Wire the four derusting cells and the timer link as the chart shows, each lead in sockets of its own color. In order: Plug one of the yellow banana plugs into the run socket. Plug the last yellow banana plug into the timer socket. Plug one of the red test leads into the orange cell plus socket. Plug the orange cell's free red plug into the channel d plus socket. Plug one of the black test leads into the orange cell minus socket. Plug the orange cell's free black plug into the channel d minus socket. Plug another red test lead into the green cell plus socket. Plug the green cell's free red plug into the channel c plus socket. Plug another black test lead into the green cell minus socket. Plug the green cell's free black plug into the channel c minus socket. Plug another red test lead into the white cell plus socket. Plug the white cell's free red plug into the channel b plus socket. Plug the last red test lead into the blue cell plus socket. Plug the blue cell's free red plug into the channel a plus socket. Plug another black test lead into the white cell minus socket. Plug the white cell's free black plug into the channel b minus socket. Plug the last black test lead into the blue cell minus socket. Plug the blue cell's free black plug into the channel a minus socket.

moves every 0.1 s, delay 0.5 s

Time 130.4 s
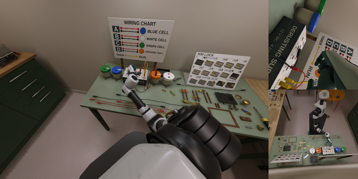C550 R507623404562533571426495567025t517519607i516575608m506543574r490541566l478539559e534629290 E462550

R500503508489522533500
R501503508489523532500
R502504508489524530500
R502503507489524528500
R503503506489523525500
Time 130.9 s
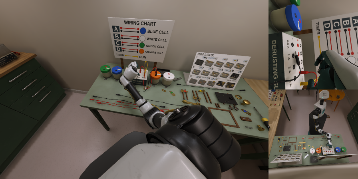C550 R506626407550573546457475587025t517519607i516575608m506543574r490541566l478539559e529625299 E462550

R503502505491520521500
R504502504492518517500
R504501503494515514500
R504501503496512511500
R502500501498507506500
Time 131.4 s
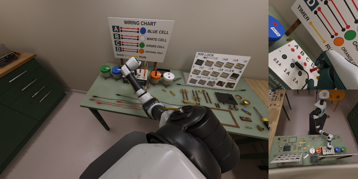C550 R506630410517597516506483598025t517519607i516575608m506543574r490541566l478539559e527617310 E462550

R501499499499503502500
hold
hold
hold
R494505503500498500500t500505500i500495500
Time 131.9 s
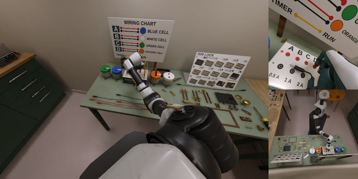C550 R507632412494600503534499594025t517519607i516575608m506543574r490541566l478539559e528612316 E462550

R488512506500497500500
R484517508500496500500i500495500
R485517507500496500500i500495500
R491516505t501501500i501495500
R496513501t501502500
R499509499t500503500
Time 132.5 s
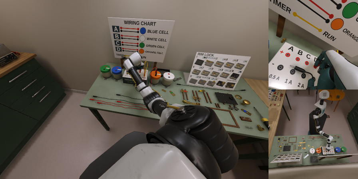C550 R506634413494600502534500594022t517521607i517573608m506543574r490541566l478539559e528612317 E462550

R500505498t500504500
Rt500502499i500496499
Rt500502500i499500500
Rt500503498i500496498m500500499r500500499
Rt500501500i500502500m500501500r500499501
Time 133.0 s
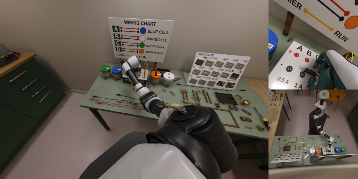C550 R501642416494600502530500595014t517525607i518566608m506543574r490541566l478539559e523611317 E462550

hold
Rt500503501i500497501
Rt500504501i500496501
Rt500504500
Rt500503500i500495500
